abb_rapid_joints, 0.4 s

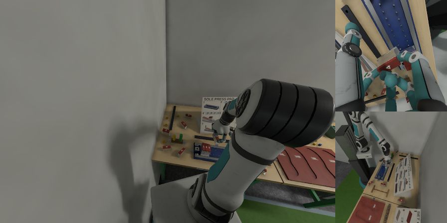R joints 40 6 128 4 47 -119, 366 -244 934, 2 5 -100, 24 97 5, 80, tips 0 -107 138, 33 -10 147, -9 -13 117, 13 -18 90, -34 -11 147. Torso joints 623. Base. Camera 21 166 1574, 71 -16 -69, -23 -97 0
MoveAbsJ [40.4,6.0,127.9,3.9,46.9,-119.4], vmax, fine, tool0;
g_MoveTo 80.3;
Set_thumb [0.0,-107.3,138.1];
Set_index [33.0,-9.9,147.3];
Set_middle [-9.0,-12.5,116.5];
Set_ring [12.6,-17.7,90.3];
Set_little [-33.7,-10.9,147.3];
Set_torso [623.1];
Set_base [0.0,0.0,0.0];

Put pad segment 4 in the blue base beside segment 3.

MoveAbsJ [43.6,4.6,137.5,10.1,41.0,-119.5], vmax, fine, tool0;
g_MoveTo 81.3;
Set_thumb [0.0,-107.0,138.6];
Set_index [17.4,-8.9,141.4];
Set_middle [-10.2,-14.2,113.0];
Set_ring [12.2,-16.8,93.1];
Set_little [-18.0,-9.7,141.5];
Set_base [-0.1,-0.1,0.0];
